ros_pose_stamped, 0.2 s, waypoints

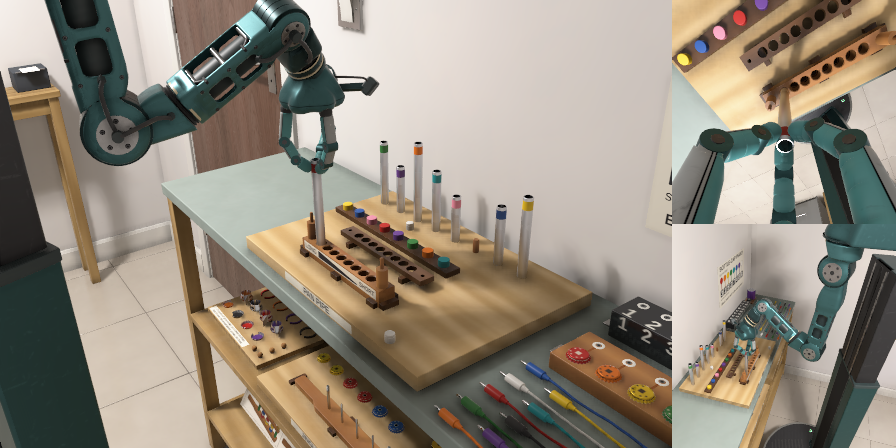R 370 -115 199, 0 0 -100, -97 -23 0, 9, tips 0 -12 151, 12 7 151, -12 7 151. Base. Camera -360 -800 573, 67 60 -44, 65 -76 -5
pose: {position: {x: 0.3699, y: -0.1151, z: 0.1988}, orientation: {x: -0.783, y: 0.622, z: 0.000, w: 0.000}}
gripper: {position: 0.0091}
thumb: {thumb_x: 0.0000, thumb_y: -0.0117, thumb_z: 0.1509}
index: {index_x: 0.0117, index_y: 0.0068, index_z: 0.1511}
middle: {middle_x: -0.0116, middle_y: 0.0067, middle_z: 0.1511}
base: {forward: 0.0000, left: 0.0000, turn_left: 0.000}

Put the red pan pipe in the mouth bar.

pose: {position: {x: 0.3704, y: -0.1155, z: 0.1948}, orientation: {x: -0.783, y: 0.622, z: -0.002, w: 0.000}}
gripper: {position: 0.0098}
thumb: {thumb_x: 0.0000, thumb_y: -0.0120, thumb_z: 0.1507}
index: {index_x: 0.0127, index_y: 0.0078, index_z: 0.1511}
middle: {middle_x: -0.0126, middle_y: 0.0077, middle_z: 0.1511}
